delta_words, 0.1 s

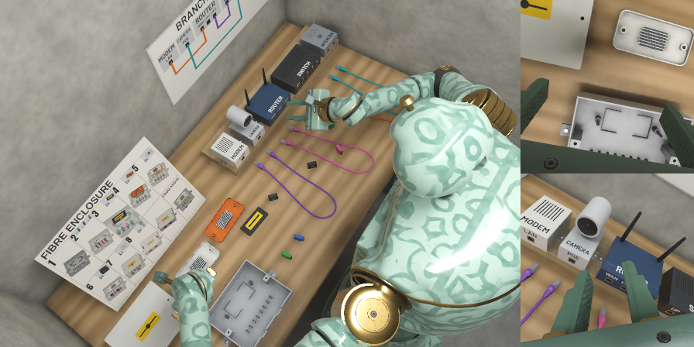R -34 1096 742, -76 52 39, 9 -51 86, 30. L -297 1145 233, -22 96 16, 59 0 81, 110. Base. Camera 1303, -10 89 44, 99 11 0

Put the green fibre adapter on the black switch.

R right 28 down 23 near 5 tipnear 14 cw 12 tipright 2 L right 0 B500500500
